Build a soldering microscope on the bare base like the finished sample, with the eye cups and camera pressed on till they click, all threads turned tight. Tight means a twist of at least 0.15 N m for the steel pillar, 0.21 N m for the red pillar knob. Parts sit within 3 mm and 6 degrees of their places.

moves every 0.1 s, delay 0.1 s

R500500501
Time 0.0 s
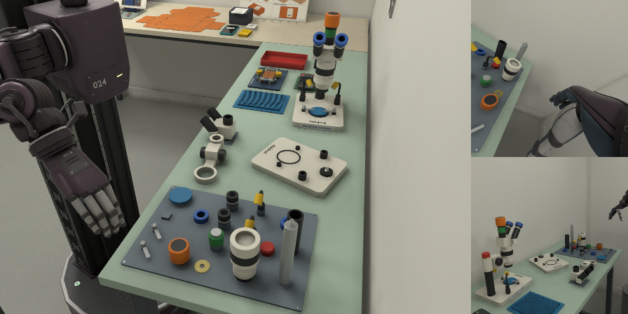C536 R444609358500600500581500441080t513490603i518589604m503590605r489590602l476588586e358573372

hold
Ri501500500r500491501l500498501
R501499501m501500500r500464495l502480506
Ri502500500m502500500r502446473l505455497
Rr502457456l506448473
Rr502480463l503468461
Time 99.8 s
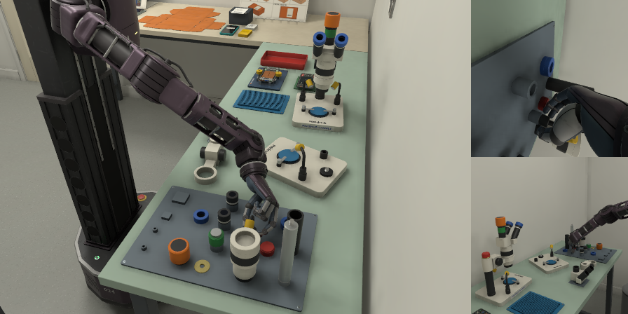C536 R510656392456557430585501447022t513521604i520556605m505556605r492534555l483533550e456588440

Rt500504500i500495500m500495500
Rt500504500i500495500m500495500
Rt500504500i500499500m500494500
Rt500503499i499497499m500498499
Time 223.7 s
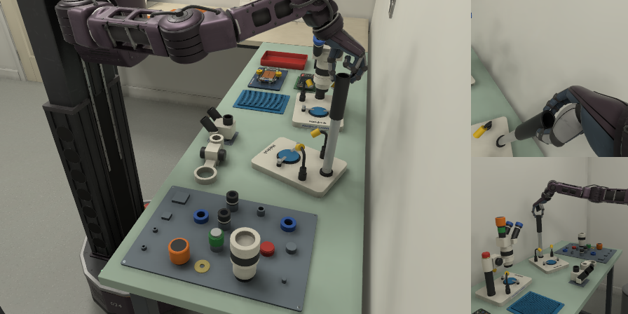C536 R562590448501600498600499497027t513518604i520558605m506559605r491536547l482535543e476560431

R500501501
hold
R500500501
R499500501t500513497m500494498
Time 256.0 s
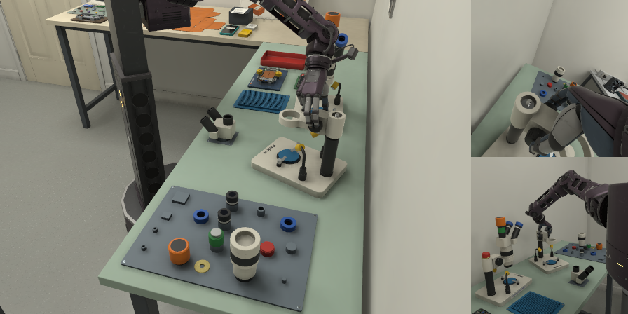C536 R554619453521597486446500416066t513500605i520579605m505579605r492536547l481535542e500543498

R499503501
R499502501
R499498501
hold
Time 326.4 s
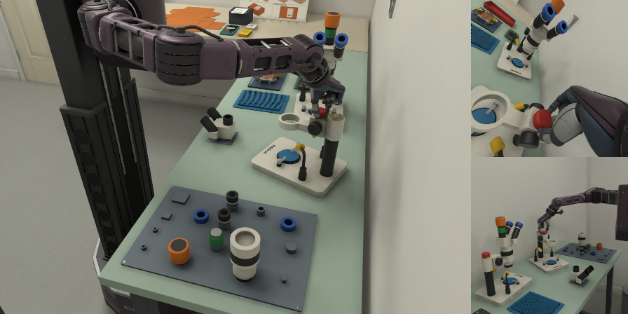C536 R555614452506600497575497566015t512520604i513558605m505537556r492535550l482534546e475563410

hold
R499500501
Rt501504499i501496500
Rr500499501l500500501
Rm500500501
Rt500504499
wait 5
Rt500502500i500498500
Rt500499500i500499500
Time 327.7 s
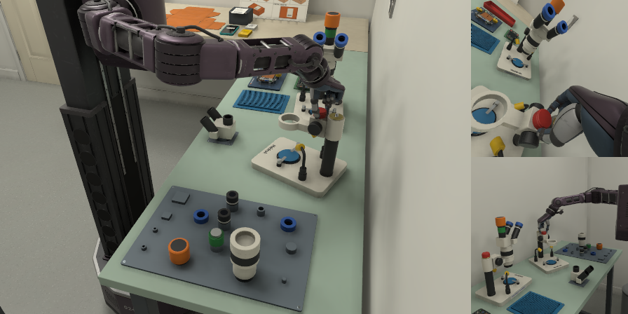C536 R554614452507600497575497566015t512519604i513558606m505537557r492535550l482534546e475563410

Rt500498500i500502500
Rt500496500i500504500
Rt500492500i500510500m500500501r500500501l500500501
Rt501494500i500508500m500499503r500499502
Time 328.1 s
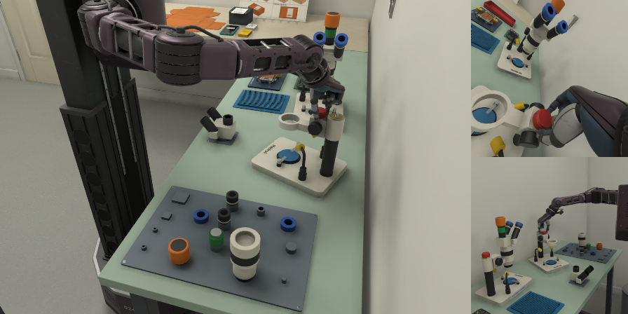C536 R554614452506600497575497566020t512516604i513561606m505537557r492535550l482534546e475563410

Rm500499504r500499504l500500502
Rm500500504
hold
Rr500500501l500500501
Rr500500501l500500501
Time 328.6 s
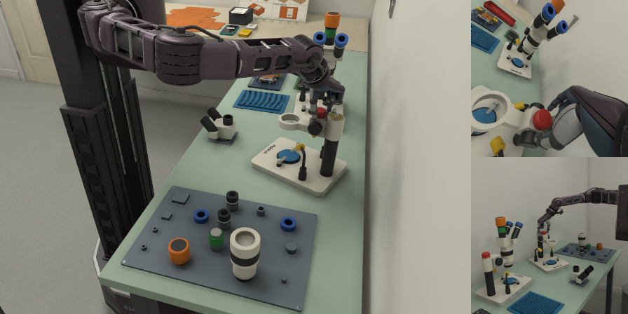C536 R554614452507600497575497566028t513511604i513568606m505537562r492533555l482534548e475563410

R499499502500500501500
R498499503501500502500l501499502
R497499504502500503500
R497499504502500504500
R498499504501500504500
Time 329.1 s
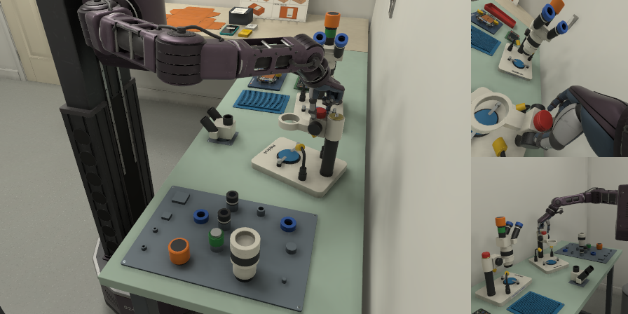C536 R554614452504600499575498566029t513511604i513568606m505537562r492533555l482533550e476563410

hold
R499500502500500501500
hold
hold
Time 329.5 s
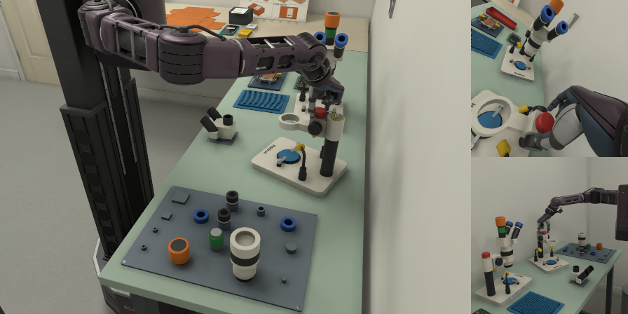C536 R553614453500600500575500566029t513511604i513568606m505537562r492533555l483533550e477563411

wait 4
Rt500505500i500495499
hold
Ri500495500
Rt500504500i500496500
Ri500496500
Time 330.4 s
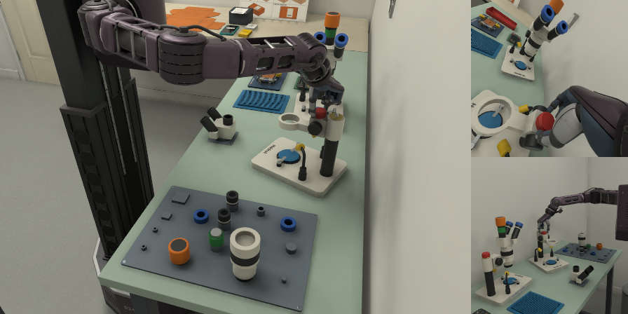C536 R553614453500600500575500566021t513516604i513563605m505537562r492533555l483533550e477564411

Rt500504500i500495500
hold
Rt499500500i499500500
Rt500505499i500495499r500500499l500500499
Rt500511497i501489497m500500497r500500498l500500498
Rt501515496i502486496r500500497
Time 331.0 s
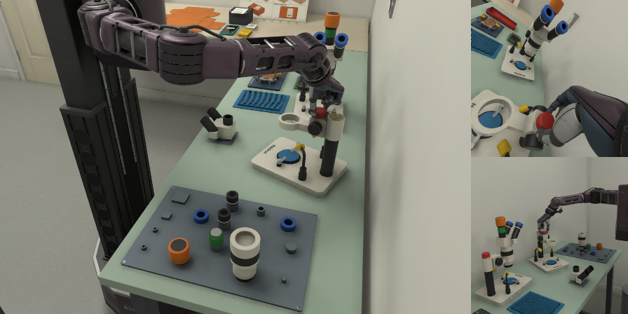C536 R553614453500600500575500566018t513518604i512560605m506537562r492533555l483533550e477564411

Rt501514497l500500498
Rt501514497i502486496m500500497r500500498l501500498
Rt501509498i501490498r500500498
Rt501505499i501494499m500500497r500500498l500500498
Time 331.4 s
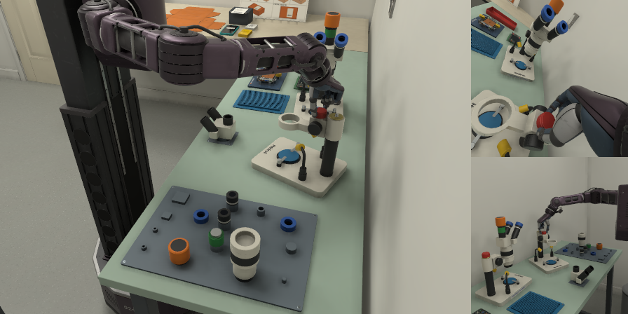C536 R553614453500600500575500566015t513520604i513558605m506537558r492533552l482533547e477564411

Rm500500497r500500498l500500498
Rt500506499
Rr500501499l500501499
hold
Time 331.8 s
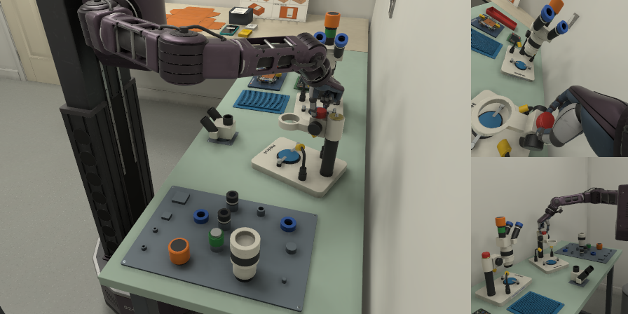C536 R553614453500600500575500566016t513519604i513559605m506537555r492533550l482533545e477564411

hold
hold
Rt500503500i500497500
Rt501500500i500499500
Rt500498500i500502500
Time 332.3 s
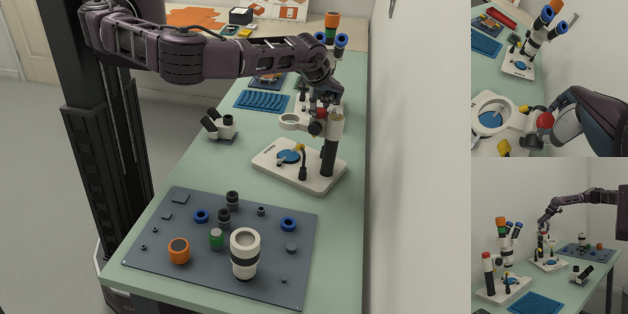C536 R553614453500600500575500566016t513519604i513559605m506537554r492534550l482534545e477564411

Rt500496500i500504500
hold
Ri500503500m500500501r500500501l500500501
Ri500502500m500499504r500500502l500500502
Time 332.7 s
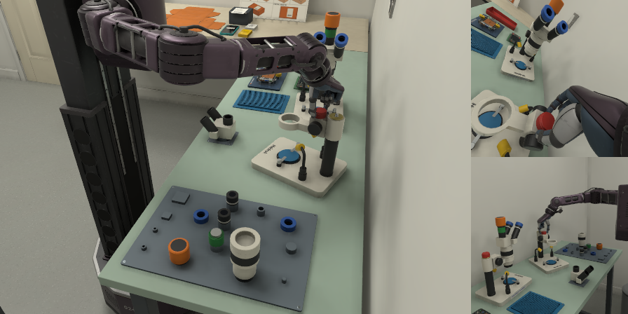C536 R553614453500600500575500566022t513515604i513563605m506537554r492534550l482534545e477564411

Rm500500505r500499503l500500503
Rm500500505
Rm500500504
Rr500500502l500500501
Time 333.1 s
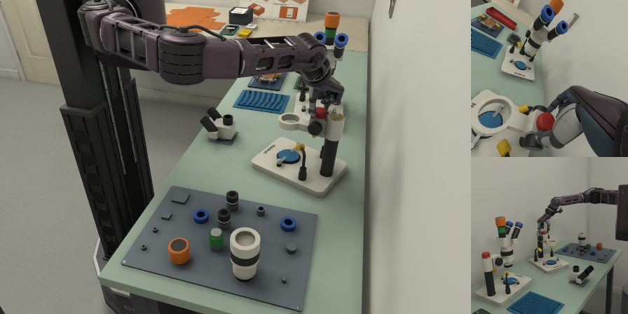C536 R553614453500600500575500566023t513514604i513564605m506537560r492533553l482534548e477564411

Rm500500502l500500501
R500499500r499501502l500499502
hold
R500500500
R500500501
